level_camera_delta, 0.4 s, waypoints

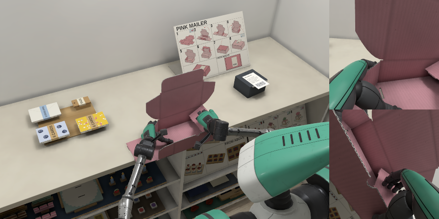R 203 1034 1059, 27 84 47, -58 -25 78, 67, tips 14 5 125, 21 87 126, 3 88 125, -12 84 121, -26 83 111. L 16 1070 1054, 58 64 50, 47 23 -85, 88, tips 25 5 124, 21 -97 125, 4 -98 125, -12 -99 122, -28 -99 105. Base. Camera 1890, 1 66 75, 100 -2 0

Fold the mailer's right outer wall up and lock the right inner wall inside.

R507525509493490468481t501505500i500498500m501497500r500498500l499501498 L499524504501499506485t467496497i501502501m500500500r500500500l500500500 B500500500
